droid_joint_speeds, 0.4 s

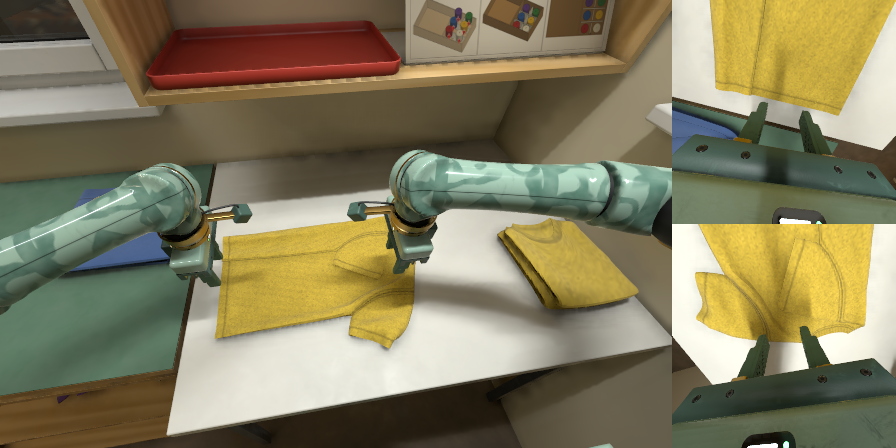R joints 83 43 -89 113 99 -100 12, 466 -173 857, 12 0 -99, 99 -1 12, 44. L joints 70 38 -72 105 99 -112 8, 495 171 849, 11 0 -99, -99 0 -11, 45. Torso joints 286. Base. Head -9 49. Camera 165 -12 1318, 65 -10 -75, -15 -99 0

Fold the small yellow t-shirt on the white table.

[0.01, -0.04, -0.16, 0.38, 0.07, -0.10, 0.48, 0.60, -0.04, 0.10, -0.10, 0.28, 0.10, -0.04, 0.23, 0.59, 0.000, 0.000, 0.000, 0.000, 0.00, 0.00]
